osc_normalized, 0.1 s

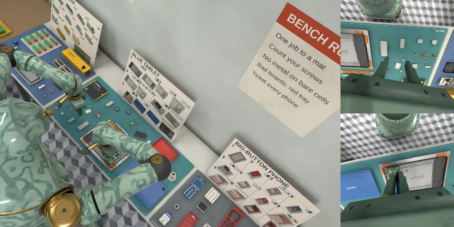R 357 -60 73, 0 0 -100, -3 100 0, 11. L 406 210 85, 0 0 -100, 18 98 0, 43. Base. Camera 57 -499 1282, 48 27 -84, 68 -72 15

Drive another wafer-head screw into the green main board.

[0.002, 0.001, -0.002, -0.002, 0.002, 0.332, 1.00, 0.000, 0.000, 0.000, 0.000, 0.000, 0.000, 0.22, 0.000, 0.000, 0.000]
